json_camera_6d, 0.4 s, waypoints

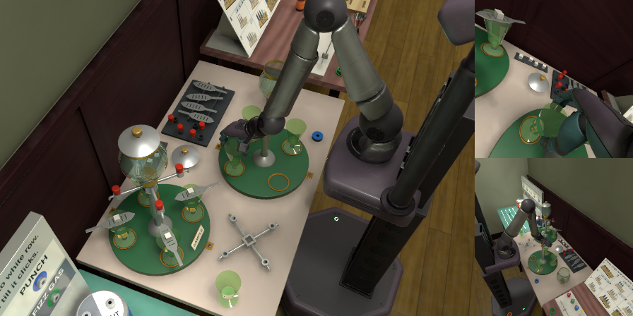R -7 -28 1511, -1 58 81, -80 -50 34, 55, tips 15 13 124, 24 82 125, 6 83 125, -10 43 56, -22 42 51. Base. Camera 1335, 2 -59 -81
{"arm": {"position": [-0.007, -0.028, 1.511], "rotation": [-0.602, 0.645, -0.471, -0.798, -0.497, 0.341], "gripper": 0.055, "thumb": [0.015, 0.013, 0.124], "index": [0.024, 0.082, 0.125], "middle": [0.006, 0.083, 0.125], "ring": [-0.010, 0.043, 0.056], "little": [-0.022, 0.042, 0.051]}, "base": [0.000, 0.000, 0.000]}

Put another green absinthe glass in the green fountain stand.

{"arm": {"position": [-0.007, -0.027, 1.512], "rotation": [-0.602, 0.639, -0.479, -0.798, -0.497, 0.340], "gripper": 0.041, "thumb": [0.017, 0.029, 0.122], "index": [0.023, 0.075, 0.125], "middle": [0.006, 0.075, 0.124], "ring": [-0.010, 0.043, 0.056], "little": [-0.022, 0.042, 0.051]}, "base": [0.000, 0.000, 0.000]}
